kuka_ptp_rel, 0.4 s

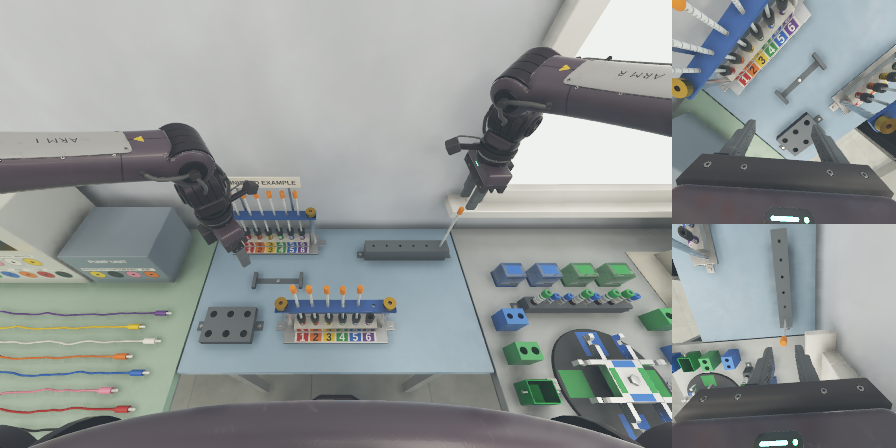R joints 116 38 -132 77 -70 25 35, 572 -318 1115, -1 0 -100, 100 0 -1, 31. L joints 110 45 -127 103 -64 8 -83, 477 239 1042, 0 0 -100, -75 -66 0, 80. Torso joints 880. Base. Head 0 52. Camera 134 -1 1584, 61 0 -79, 0 -100 0

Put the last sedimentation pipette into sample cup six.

R: PTP_REL {A1 -0.19, A2 -0.21, A3 -0.80, A4 -0.46, A5 1.03, A6 0.39, A7 -0.06}
L: PTP_REL {A1 0.00, A2 -0.12, A3 0.03, A4 -0.16, A5 -0.05, A6 0.12, A7 -0.03}
